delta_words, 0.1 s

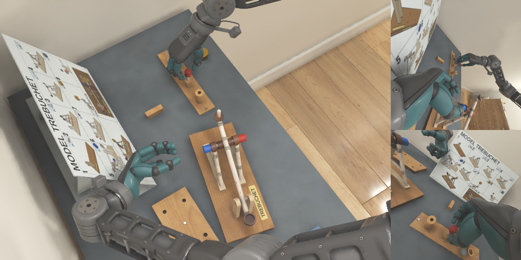R -61 1035 722, 0 100 0, -86 0 -51, 27, tips 15 26 124, 24 68 125, 6 68 126, -10 40 66. L -87 944 431, 95 1 32, 28 -50 -82, 30, tips 15 -24 124, 24 -69 125, 7 -70 125, -10 -40 66. Base. Camera 1108, -3 89 46, 100 4 0

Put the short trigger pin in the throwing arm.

R right 0 close 10t500505500i500495500m500494500r500501499 L right 0 open 1t500500500i499499500m500499500r500500500 B500500500
